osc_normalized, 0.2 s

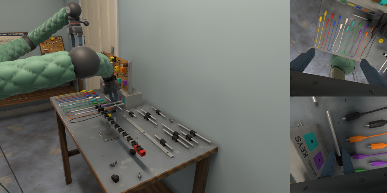R 708 411 40, 19 8 -98, -90 -39 -21, 17. L 491 535 368, 0 0 -100, 47 -88 0, 110. Camera 674 -834 577, 17 91 -38, 98 -17 3

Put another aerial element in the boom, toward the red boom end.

[0.023, 0.011, -0.077, -0.002, 0.001, 0.013, 0.69, 0.002, 0.000, -0.001, 0.000, 0.000, 0.000, -1.00]
